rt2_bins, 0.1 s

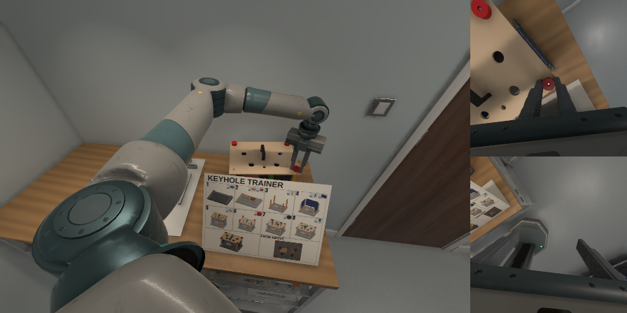R 467 -234 502, 0 0 -100, 0 -100 0, 128. L 665 288 188, 0 0 -100, 27 -96 0, 26. Base. Head 47 41. Camera 113 62 722, 51 56 -66, 74 -68 0

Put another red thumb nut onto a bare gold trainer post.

0 128 128 128 128 128 128 0 128 128 128 128 128 86 255 128 128 128 128 128
